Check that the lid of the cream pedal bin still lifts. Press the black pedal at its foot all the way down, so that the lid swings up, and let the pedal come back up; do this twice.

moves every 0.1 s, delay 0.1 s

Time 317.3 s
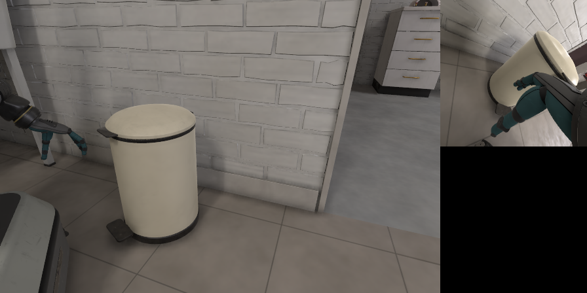C525 R389581412500600500591500540081t513490603i518589604m503590605e370458382

hold
R502503498500502501500
R506509495499505502500
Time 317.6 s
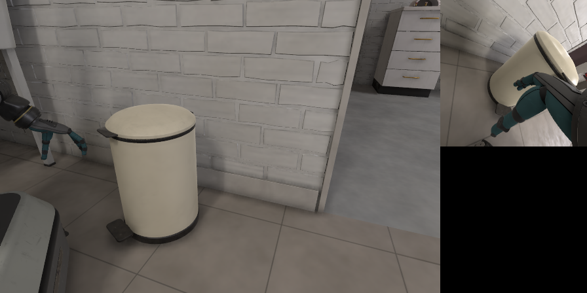C525 R389582411500600500592500540081t513490603i518589604m503590605e370458382

R510518490498510504500
R514525487498514505500
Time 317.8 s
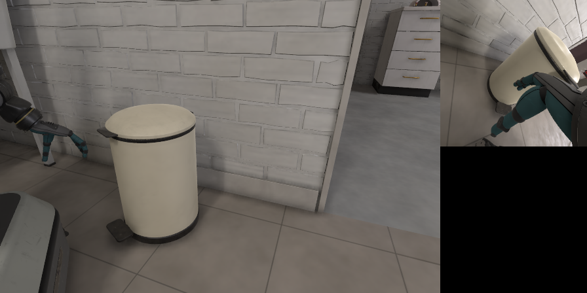C525 R391584410498600499594503535081t513490603i518589604m503590605e372460383

R517532485497517506500
R519536484497519507500
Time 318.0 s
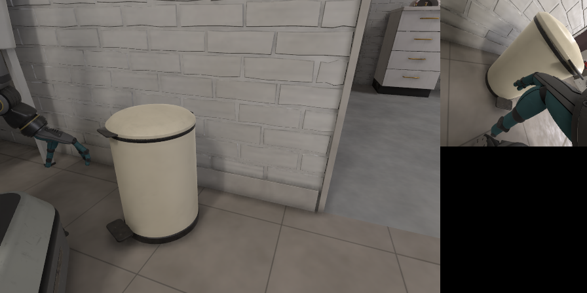C525 R393590407494600498597506525081t513490603i518589604m503590605e374464385

R520540484497520508500
R520541485497521508500
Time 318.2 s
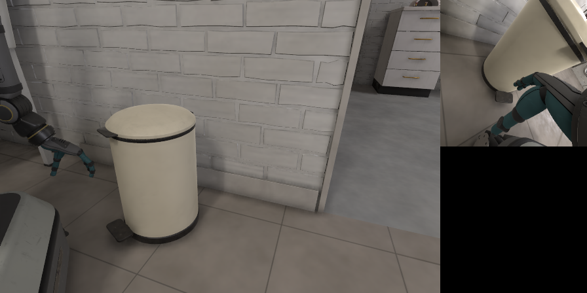C525 R397597404489599496599512512081t513490603i518589604m503590605e379470388

R519543487497521508500
R519544487497521508500
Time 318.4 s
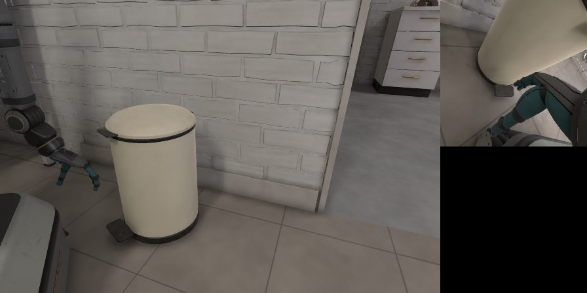C525 R400605402483599496599517498081t513490603i518589604m503590605e384477389

R517542489497519507500
R516538491497517506500
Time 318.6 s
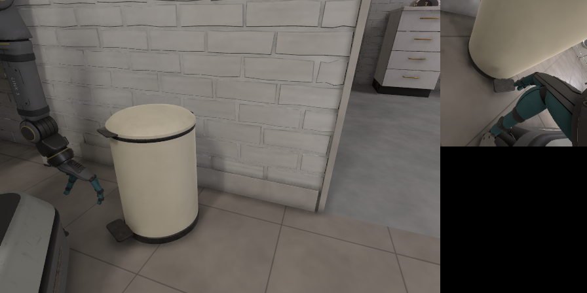C525 R404614399478598497597521485081t513490603i518589604m503590605e389485389

R512530494498514505500
R509523495499510504500
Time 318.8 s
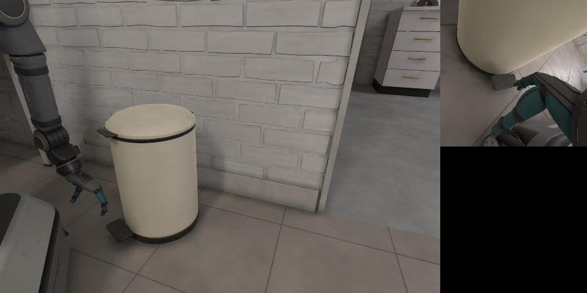C525 R406620398475597497594524476081t513490603i518589604m503590605e394491388

R506514497500506503500
hold
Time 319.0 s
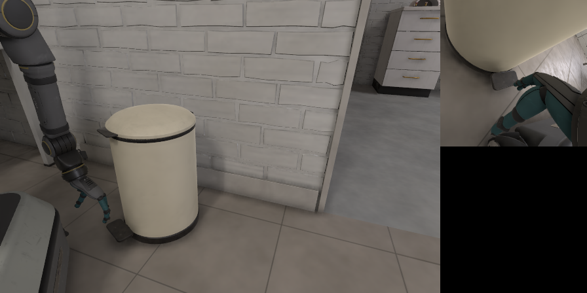C525 R407623398472596498592526471081t513490603i518589604m503590605e397494387

R501502500500501500500
R500500500
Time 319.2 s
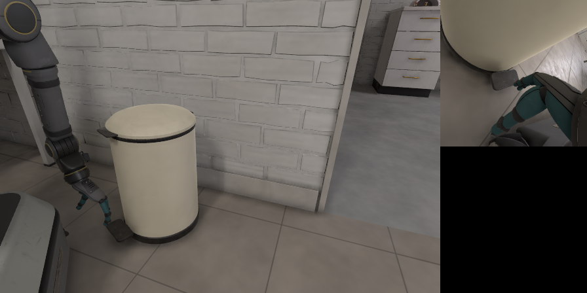C525 R407624397472596498592526470081t513490603i518589604m503590605e397495387

hold
hold
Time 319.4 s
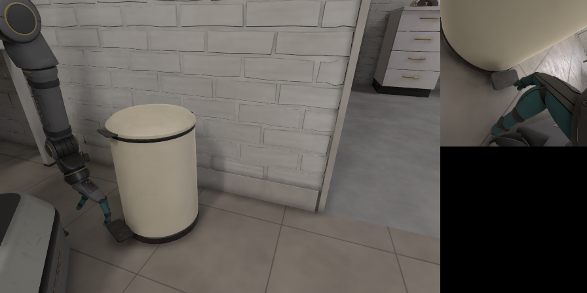C525 R407624397472596498592526470081t513490603i518589604m503590605e397495387

hold
R505503504
R510508508
R513515509
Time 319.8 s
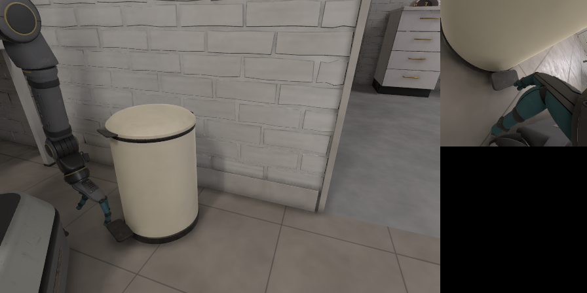C525 R408624398473596498592526470081t513490603i518589604m503590605e398497386

R511520508
R507521505
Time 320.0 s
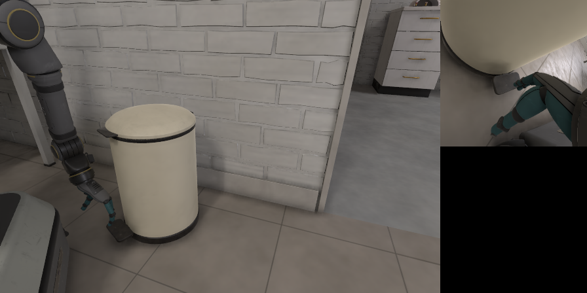C525 R411628400472596498592526470081t513490603i518589604m503590605e400501385

R503519502
R501516500
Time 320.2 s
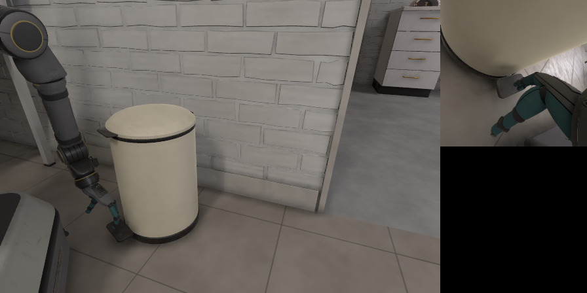C525 R412632401472596498592526470081t513490603i518589604m503590605e400505384

R500515500
R498518500
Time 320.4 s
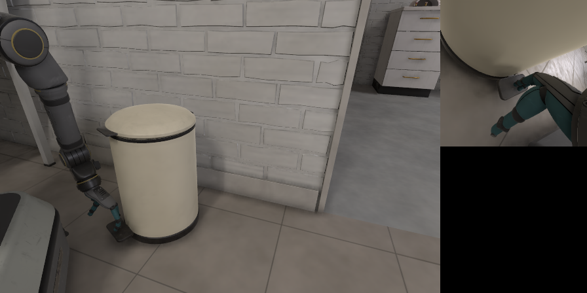C525 R412633401474596497592524470081t513490603i518589604m502587604e399507384

R498520499m502503501
R498520499m503504501
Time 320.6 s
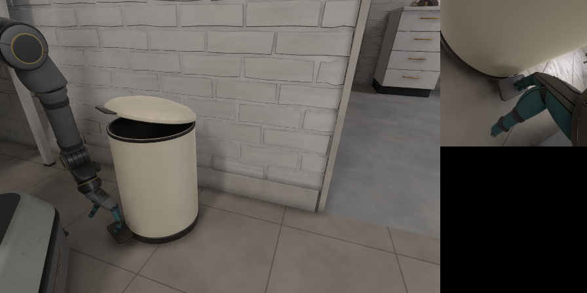C525 R412635401475597497592523470081t513490603i517589604m502587604e398510384

R498518499
R498515499m503504501
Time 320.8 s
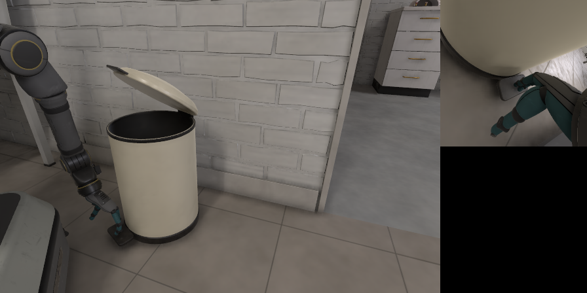C525 R412638401475597497593523470081t513490603i517589604m502588605e398512383

R499512499i501500500m503504501
Rm503504500
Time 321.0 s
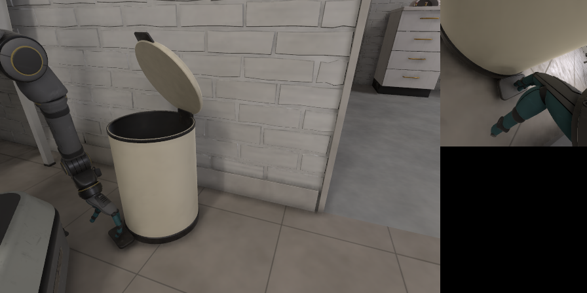C525 R412640401475597497593523470081t513490603i518590604m502588605e398514383

hold
Ri501500500m504505500
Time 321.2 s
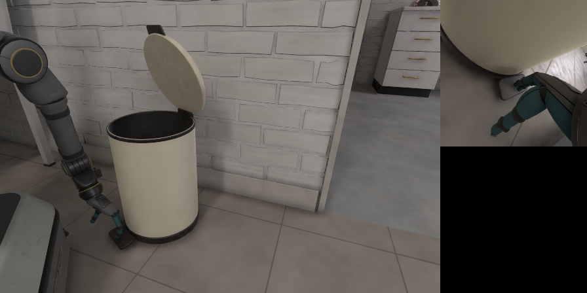C525 R412640401476597497593522469081t513490603i517589604m502588606e398514383

Rm504506500
hold
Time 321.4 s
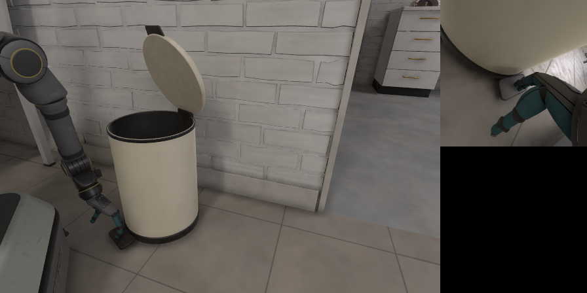C525 R412640401476597497593522469081t513490603i518589604m503588606e398514383

hold
R498504499m505507499
R498502499i501500500
R499499499i501499500m505507499
R500496499m504507499
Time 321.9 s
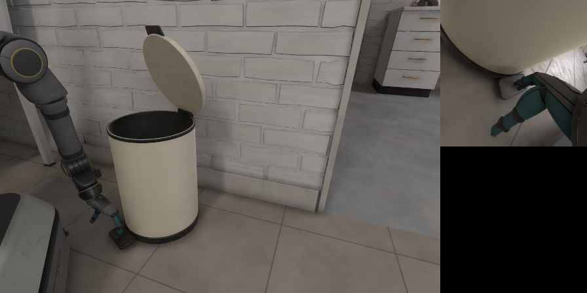C525 R412640401475597497592523469081t513490603i519590604m504589606e398513383

R500493500e502490502
R500491500i499500500e501489503
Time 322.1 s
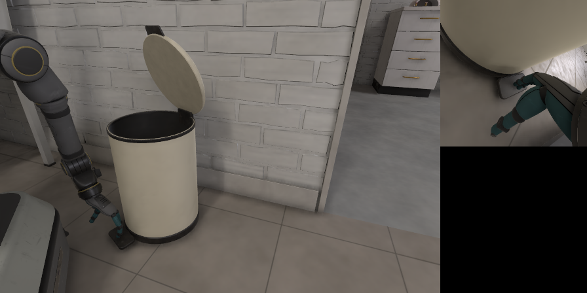C525 R412639401474596498592525470081t513490603i519589604m507594605e399512383

R500491500m501500499e501488502
R500492500m500499500e501492502
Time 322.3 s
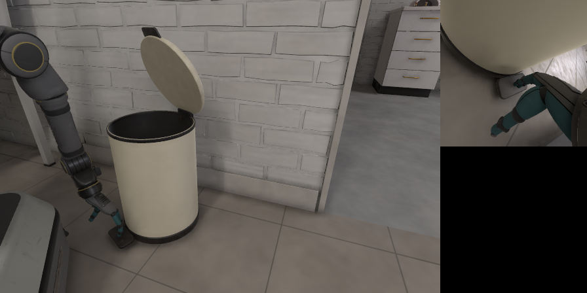C525 R412637401473596498592525470081t513490603i518589604m507595605e399510384

R500492500m498497500
R500492500m497497501
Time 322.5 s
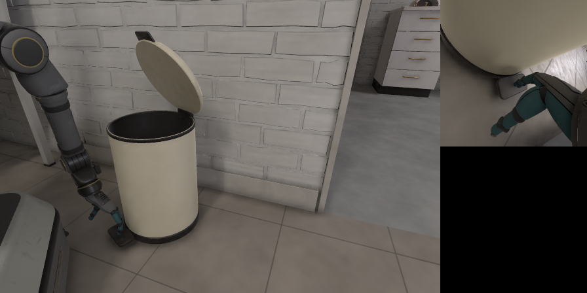C525 R412636401473596498592526470081t513490603i518589604m507595604e399508384

R500492500m499496501
R500492500m498497501
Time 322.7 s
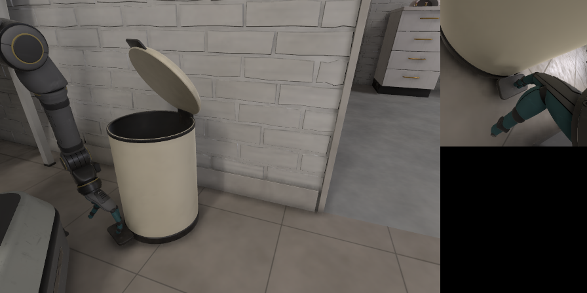C525 R412634401473596498592526470081t513490603i518589604m506592605e399507384

R500493500m498497500
R500493500
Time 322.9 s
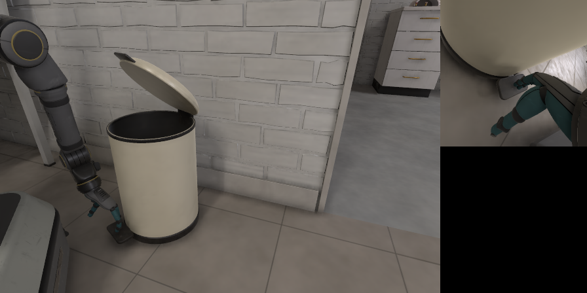C525 R412633401473596498592526470081t513490603i518589604m505591605e399505384

R500493500m499500500
R500494500
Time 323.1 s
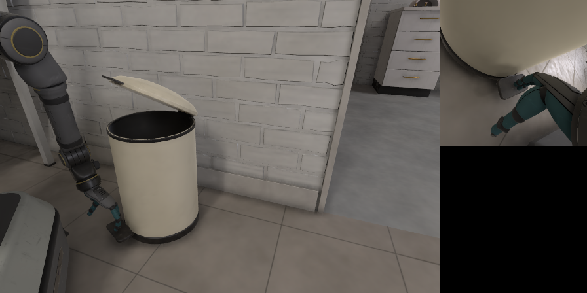C525 R412632401473596498592526470081t513490603i518589604m504589605e399504385

R500496499
R500498500
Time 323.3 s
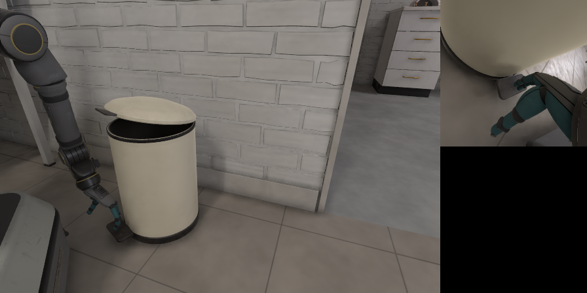C525 R412631401473596498592526470081t513489603i518589604m503590605e399503385

hold
hold
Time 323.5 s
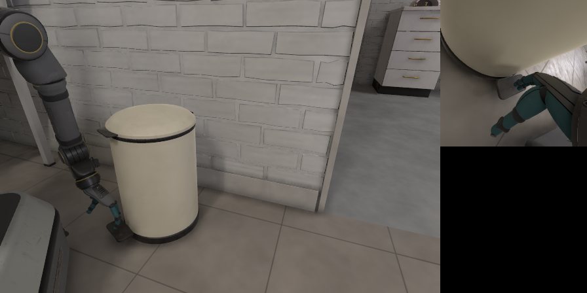C525 R412630401473596498592526470081t513489603i518589604m503590605e399503385

R500502500
R500505500
R500509500
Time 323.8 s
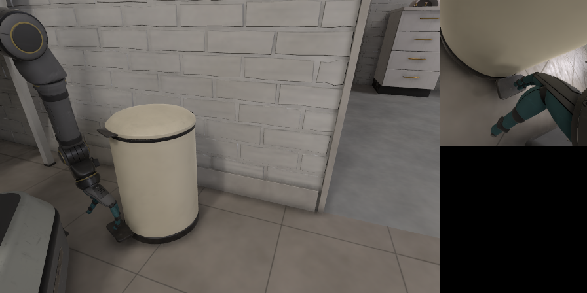C525 R412631401473596498592526470081t513489603i518589604m503590605e399504385

R500511500
R500512499
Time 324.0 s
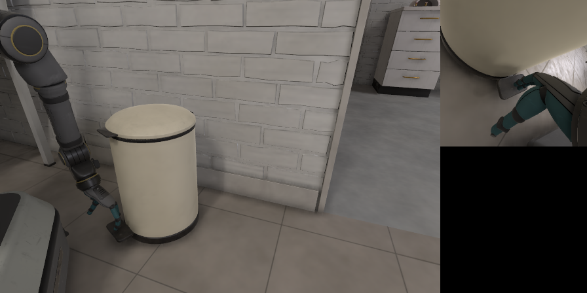C525 R412632401473596498592525470081t513489603i518589604m503589605e399505384

R499515499
R498518499i500501500
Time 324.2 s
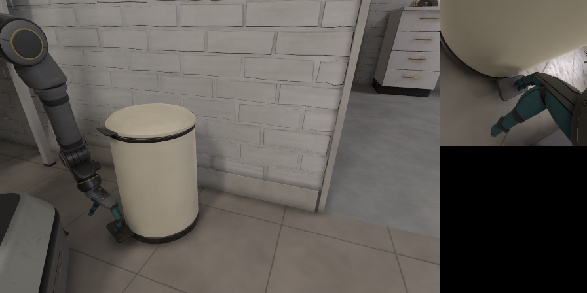C525 R412633401474597498592524470081t513489603i518588604m502588604e399507384

R498519499m502503501
R498518499
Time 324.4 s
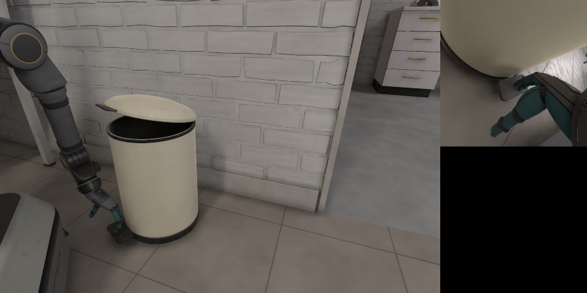C525 R412635401475597497593523470081t513489603i517588604m502588605e398510384

R498517498m503503501
R498514498m503504501
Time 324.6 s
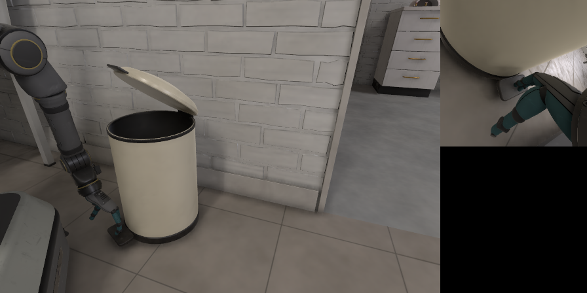C525 R412638401475597497593523470081t513489603i517589604m502588605e398512383

R499512498i501501500
hold
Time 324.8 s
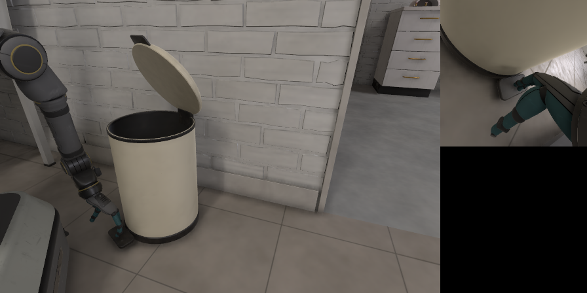C525 R412639401475597497593523470081t513489603i518589604m503589605e398513383

R499506499
Rm502504500
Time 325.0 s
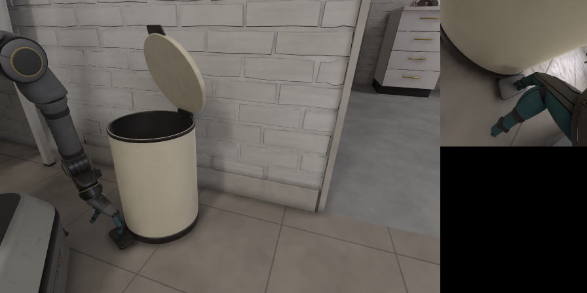C525 R412640401475597497593523470081t513489603i518589604m504588606e398514383

Rm502505500
Ri501502499
hold
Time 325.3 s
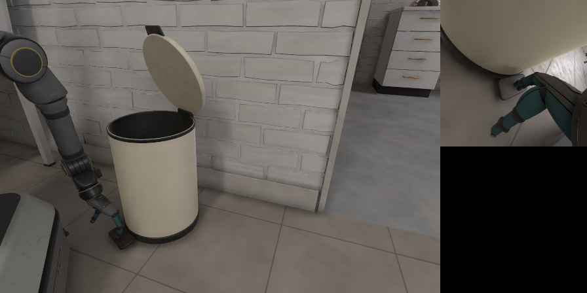C525 R412640401475597497593523470081t513489603i518588605m504588605e398514383

R498503499m502506500
R498501499
R499498499i500503499
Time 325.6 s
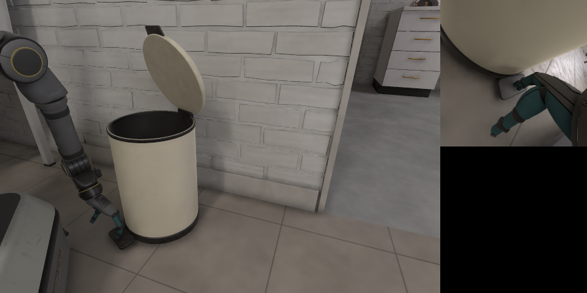C525 R412639401475597497592523470081t513489603i518587605m504590606e398513383

R500495500i500503499m501505499
R501493500i499502499
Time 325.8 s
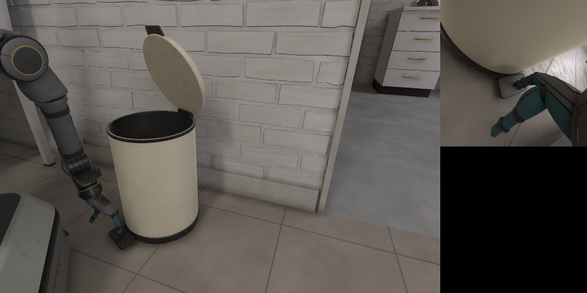C525 R412639401474596498592525470081t513489603i518589604m505593606e398512383

R500491500
R500490500m499500500
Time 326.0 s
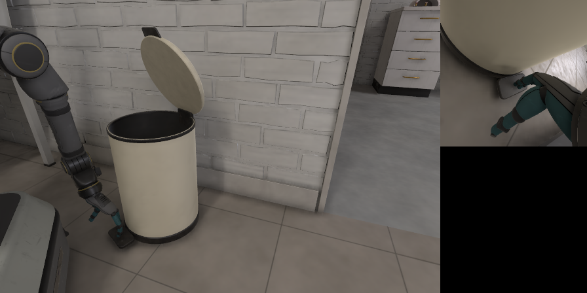C525 R412637401473596498592525470081t513489603i518589604m505594605e399510383

R500490499m499499500
R500489500m499498500
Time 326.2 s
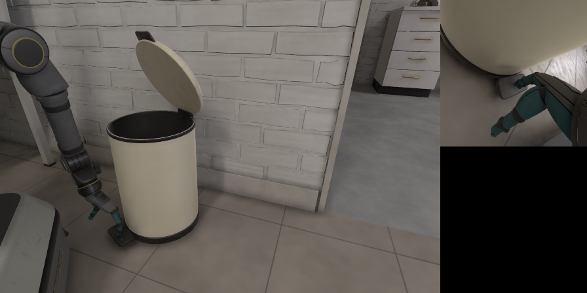C525 R412635401473596498592526470081t513489603i518589604m504594605e399508384

R500489500m499497500
R500488500m499497500
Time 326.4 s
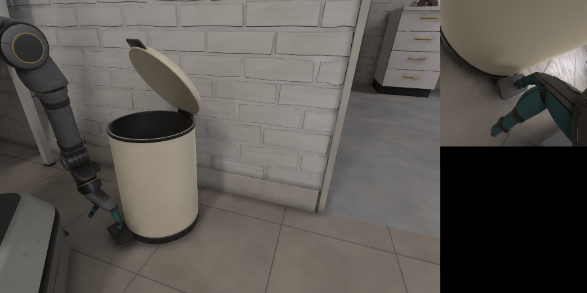C525 R412633401473596498592526470081t513490603i518589604m504592605e400506384

R500487499m499497500
R499484500e498484504
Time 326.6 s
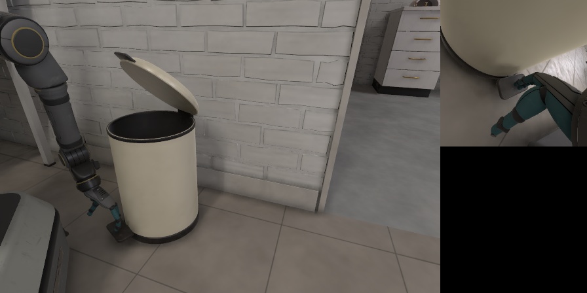C525 R412631401473596498592526470081t513490603i518589604m503590605e400504384

R496480500
R490473500
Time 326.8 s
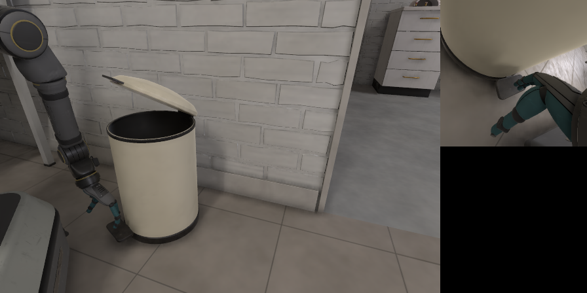C525 R411628401473596498592526470081t513490603i518589604m503590605e399500385

R485468499
R478465499
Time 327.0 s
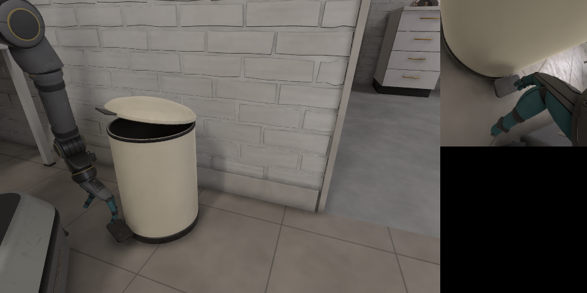C525 R409622401473596498592526470081t513490603i518589604m503590605e398494386

R473465499
R469467499
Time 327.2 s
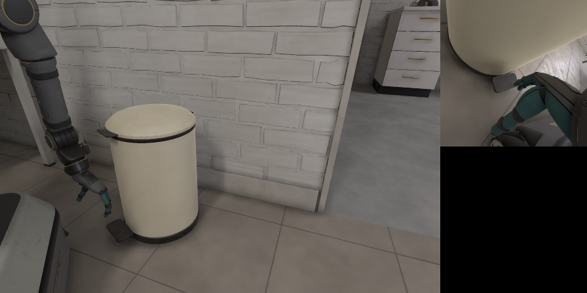C525 R404615401473596499592526470081t513490603i517589604m503590605e396487387

R470471499
R474478499
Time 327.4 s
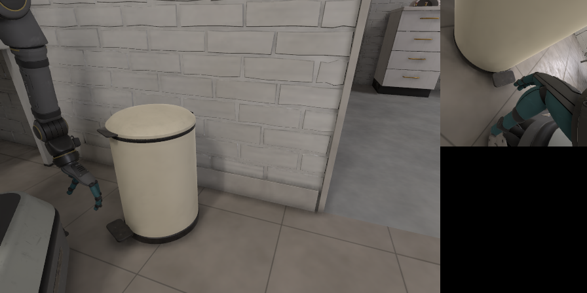C525 R398610401473596499592526470081t513490603i517589604m503590605e394482387

R481484499
R488492500
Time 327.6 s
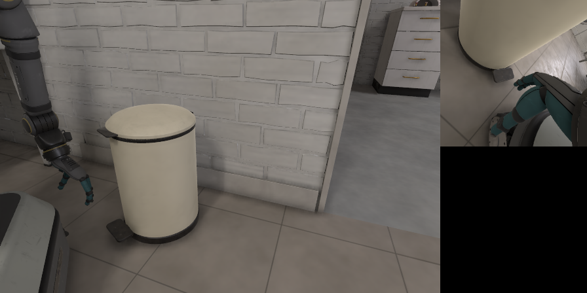C525 R394607400473596498592526470081t513490603i518589604m503590605e392479387

hold
hold
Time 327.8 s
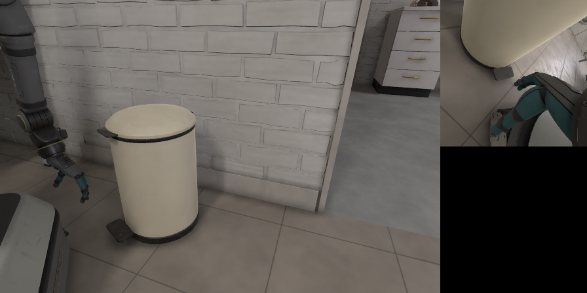C525 R393606400473596498592526470081t513490603i517589604m503590605e392478387

hold
hold
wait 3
